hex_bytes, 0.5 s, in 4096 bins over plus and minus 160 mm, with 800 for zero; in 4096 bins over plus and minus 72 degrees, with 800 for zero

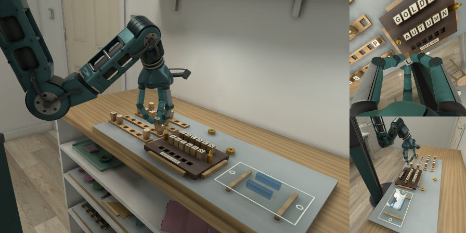R -31 279 671, 10 99 -9, -24 -6 -97, 17, tips 0 -17 152, 14 8 152, -15 9 152. Base. Camera 402, 2 37 93, 100 -6 0

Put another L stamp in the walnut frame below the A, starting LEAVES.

8828A99FA8097F87FFFBD80080080080E80980A7FE7ED7F7800800800
